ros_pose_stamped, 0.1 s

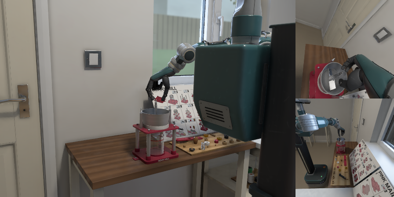R 492 -11 261, 4 3 -100, 65 76 5, 29, tips 15 25 124, 24 69 126, 6 69 125, -10 40 66, -22 39 60. Base. Camera -410 549 445, 86 -49 -18, -49 -87 2
pose: {position: {x: 0.4922, y: -0.0114, z: 0.2606}, orientation: {x: 0.346, y: 0.938, z: 0.021, w: 0.011}}
gripper: {position: 0.0290}
thumb: {thumb_x: 0.0145, thumb_y: 0.0247, thumb_z: 0.1245}
index: {index_x: 0.0238, index_y: 0.0686, index_z: 0.1258}
middle: {middle_x: 0.0059, middle_y: 0.0688, middle_z: 0.1249}
ring: {ring_x: -0.0097, ring_y: 0.0401, ring_z: 0.0657}
little: {little_x: -0.0216, little_y: 0.0392, little_z: 0.0598}
base: {forward: 0.0000, left: 0.0000, turn_left: 0.000}

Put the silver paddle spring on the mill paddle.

pose: {position: {x: 0.4826, y: -0.0435, z: 0.2823}, orientation: {x: 0.340, y: 0.940, z: 0.018, w: 0.012}}
gripper: {position: 0.0293}
thumb: {thumb_x: 0.0146, thumb_y: 0.0240, thumb_z: 0.1245}
index: {index_x: 0.0239, index_y: 0.0686, index_z: 0.1258}
middle: {middle_x: 0.0058, middle_y: 0.0689, middle_z: 0.1249}
ring: {ring_x: -0.0097, ring_y: 0.0401, ring_z: 0.0658}
little: {little_x: -0.0214, little_y: 0.0392, little_z: 0.0598}
